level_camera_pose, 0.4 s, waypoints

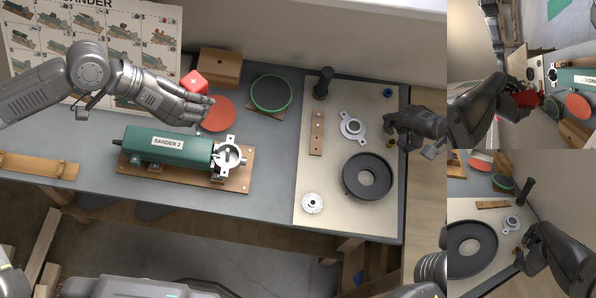R 409 1099 451, -15 98 -9, -53 0 85, 8, tips 18 31 106, 18 63 108, 7 44 74, -10 40 66, -21 39 60. L -62 886 441, 52 71 48, -65 -3 76, 35, tips 16 -22 124, 22 -73 126, 4 -72 126, -12 -72 121, -27 -88 110. Base. Camera 1143, 0 93 36, 100 0 0
R602775363485598491447500585008t500500500i500500500m500500500r500500500l500500500 L484721360552571548435497576035t500500500i500500500m500500500r500500500l500500500 B500500500

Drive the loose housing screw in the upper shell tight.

R602775363486599491447500585008i500499500l501500500 L484726360552569551434494575021t500459483i498525493m500513496r500507499
